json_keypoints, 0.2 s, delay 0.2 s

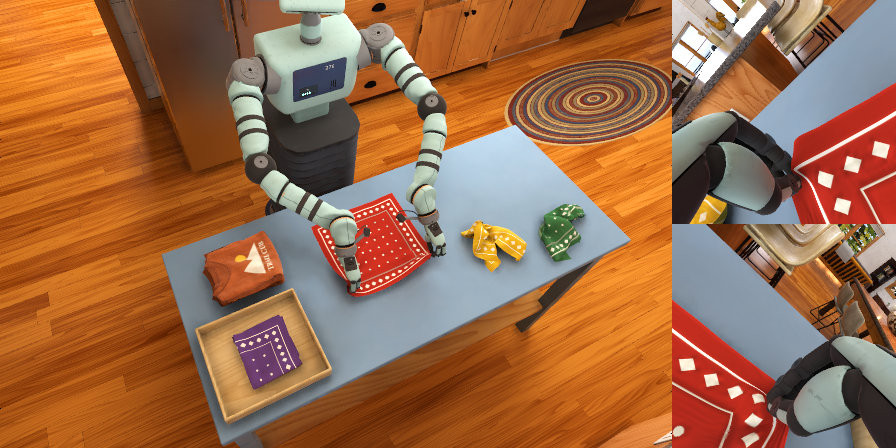R 685 -158 875, 7 -2 -100, 97 -21 7, 0, tips 13 39 101, 17 45 104, 4 46 104. L 694 121 884, 11 1 -99, -98 -17 -11, 0, tips 13 -38 101, 16 -46 104, 3 -45 103. Base. Camera 1203 -503 2098, -50 27 -82, 43 90 3
{"right": {"points": [676.5, -156.3, 994.9, 675.2, -156.1, 874.5, 694.7, -160.3, 875.9], "thumb": [12.6, 39.0, 101.4], "index": [16.8, 44.5, 103.6], "middle": [3.7, 46.5, 104.0]}, "left": {"points": [680.4, 119.4, 1003.1, 684.0, 119.5, 882.8, 703.6, 122.8, 885.0], "thumb": [12.8, -37.6, 101.4], "index": [16.4, -45.6, 103.8], "middle": [3.4, -44.8, 102.8]}, "base": [0.0, 0.0, 0.000]}

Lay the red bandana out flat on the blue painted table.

{"right": {"points": [686.1, -158.8, 989.2, 681.4, -158.3, 868.9, 701.0, -162.5, 869.8], "thumb": [14.6, 49.3, 96.6], "index": [16.6, 35.8, 99.7], "middle": [3.3, 43.0, 102.7]}, "left": {"points": [685.2, 117.8, 1001.5, 688.4, 117.8, 881.1, 708.0, 121.2, 883.3], "thumb": [15.2, -48.1, 96.3], "index": [16.5, -35.8, 99.7], "middle": [3.5, -43.6, 101.9]}}
